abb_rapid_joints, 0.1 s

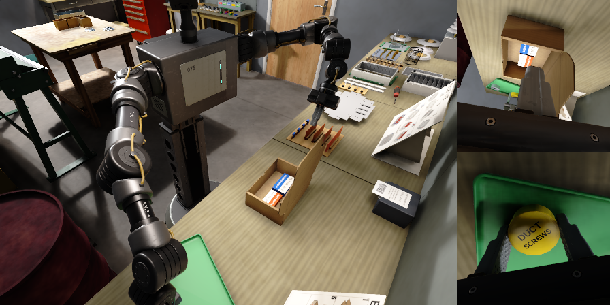R joints 88 35 -127 35 -64 29 -2, 617 -542 21, 0 0 -100, -99 -16 0, 55. L joints 107 58 -103 114 -53 21 75, 499 242 218, 10 -57 -82, 99 17 0, 0. Torso joints 775. Base. Camera 862 -543 776, -55 50 -66, 68 73 -1
T_ROB_R: MoveAbsJ [87.8,34.9,-126.6,34.9,-64.4,28.9,-1.9], vmax, fine, tool0;
T_ROB_R: g_MoveTo 54.8;
T_ROB_L: MoveAbsJ [106.7,57.7,-103.1,114.5,-53.2,20.8,74.8], vmax, fine, tool0;
T_ROB_L: g_MoveTo 0.0;
Set_torso [774.6];
Set_base [0.0,0.0,0.0];

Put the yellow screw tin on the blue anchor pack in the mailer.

T_ROB_R: MoveAbsJ [94.5,38.0,-124.3,42.6,-69.9,25.1,-1.1], vmax, fine, tool0;
T_ROB_R: g_MoveTo 50.9;
T_ROB_L: MoveAbsJ [106.7,58.0,-103.1,114.7,-53.2,20.7,74.8], vmax, fine, tool0;
